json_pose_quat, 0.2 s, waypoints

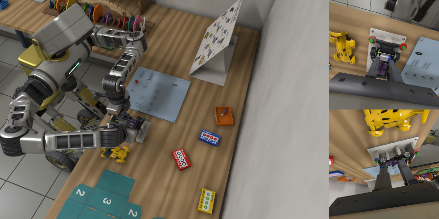R 473 -147 107, -5 67 -75, -100 -8 0, 0. L 406 -90 69, 12 1 -99, -8 100 0, 28. Base. Camera 784 -617 1034, -20 54 -82, 91 41 5
{"right": {"position": [0.473, -0.147, 0.107], "rotation": [0.243, -0.687, 0.632, 0.261], "gripper": 0.000}, "left": {"position": [0.406, -0.090, 0.069], "rotation": [0.061, -0.040, 0.997, 0.001], "gripper": 0.028}, "base": [0.000, 0.000, 0.000]}

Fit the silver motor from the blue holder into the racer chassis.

{"right": {"position": [0.473, -0.147, 0.106], "rotation": [0.243, -0.687, 0.633, 0.262]}, "left": {"position": [0.406, -0.090, 0.051], "rotation": [0.059, -0.040, 0.997, 0.002], "gripper": 0.000}}
